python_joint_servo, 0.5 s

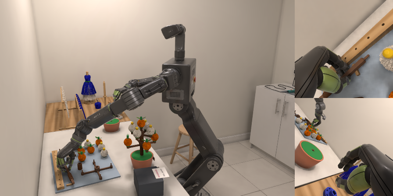R joints 48 49 -62 92 -46 36 95, 503 -90 141, 26 56 -79, 13 79 60, 20, tips 15 29 124, 24 64 126, 7 65 125, -10 40 66, -22 39 60. L joints 78 75 -112 73 49 -43 68, 447 644 29, -13 15 -98, -74 -67 -1, 4, tips 16 -38 123, 22 -57 126, 6 -56 124, -10 -40 63, -21 -39 57. Torso joints 451. Base. Camera -263 1544 721, 29 -91 -29, -95 -30 -1
right.servo_j([0.834, 0.862, -1.082, 1.613, -0.803, 0.630, 1.664])
right.gripper.move(0.020)
right.move_thumb(0.015, 0.029, 0.124)
right.move_index(0.024, 0.064, 0.126)
right.move_middle(0.007, 0.065, 0.125)
right.move_ring(-0.010, 0.040, 0.066)
right.move_little(-0.022, 0.039, 0.060)
left.servo_j([1.361, 1.304, -1.954, 1.277, 0.854, -0.746, 1.188])
left.gripper.move(0.004)
left.move_thumb(0.016, -0.038, 0.123)
left.move_index(0.022, -0.057, 0.126)
left.move_middle(0.006, -0.056, 0.124)
left.move_ring(-0.010, -0.040, 0.063)
left.move_little(-0.021, -0.039, 0.057)
torso.move(0.451)
base.move(0.000, 0.000, 0.000)

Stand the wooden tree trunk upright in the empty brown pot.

right.servo_j([0.834, 0.863, -1.082, 1.614, -0.803, 0.630, 1.663])
right.move_index(0.024, 0.063, 0.125)
right.move_ring(-0.010, 0.040, 0.065)
right.move_little(-0.021, 0.039, 0.060)
left.servo_j([1.449, 1.373, -1.895, 1.302, 1.022, -0.791, 0.936])
left.gripper.move(0.000)
left.move_thumb(0.019, -0.069, 0.108)
left.move_index(0.019, -0.037, 0.117)
left.move_middle(0.005, -0.041, 0.117)
left.move_ring(-0.010, -0.040, 0.058)
left.move_little(-0.021, -0.039, 0.053)
